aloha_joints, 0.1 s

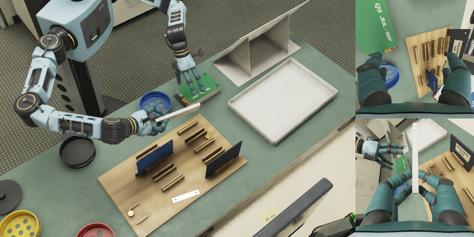R joints 84 75 -76 83 138 -67 56, 554 -310 240, 36 78 -52, 67 -60 -44, 4, tips 19 -9 129, 19 11 130, -19 11 130, -19 -9 130. L joints 79 8 -67 80 -120 85 27, 567 -70 168, 38 -26 -89, 69 -56 46, 112, tips 19 71 129, 19 -71 128, -19 -70 129, -19 70 129. Torso joints 631. Base. Camera 914 -971 1297, -24 53 -81, 91 41 0
[1.376, 0.136, -1.176, 1.391, -2.097, 1.478, 0.468, 1.00, 0.019, 0.071, 0.129, 0.019, -0.071, 0.128, -0.019, -0.070, 0.129, -0.019, 0.070, 0.129, 1.459, 1.301, -1.319, 1.448, 2.417, -1.168, 0.981, 0.04, 0.019, -0.009, 0.129, 0.019, 0.011, 0.130, -0.019, 0.011, 0.130, -0.019, -0.009, 0.130, 0.631, 0.000, 0.000, 0.000]

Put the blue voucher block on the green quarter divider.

[1.367, 0.096, -1.200, 1.488, -2.268, 1.274, 0.529, 1.00, 0.019, 0.070, 0.130, 0.019, -0.070, 0.129, -0.019, -0.070, 0.128, -0.019, 0.070, 0.129, 1.454, 1.309, -1.316, 1.449, 2.431, -1.167, 0.983, 0.00, 0.019, 0.015, 0.114, 0.019, -0.027, 0.101, -0.019, -0.027, 0.101, -0.019, 0.029, 0.100, 0.631, 0.000, 0.000, -0.001]
